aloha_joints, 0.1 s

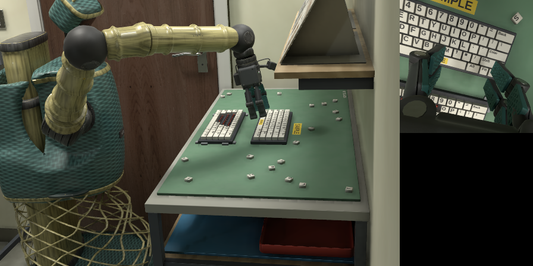R joints 147 43 43 103 -62 -74 47, 742 -283 93, 21 -2 -98, -9 -100 0, 72. Torso joints 359. Base. Camera 805 -1936 600, -14 93 -33, 99 13 -7
[2.568, 0.757, 0.750, 1.790, -1.085, -1.285, 0.819, 0.64, 0.359, 0.000, 0.000, 0.000]

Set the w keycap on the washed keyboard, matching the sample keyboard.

[2.613, 0.873, 0.746, 1.843, -1.081, -1.367, 0.628, 0.30, 0.359, 0.000, 0.000, 0.000]
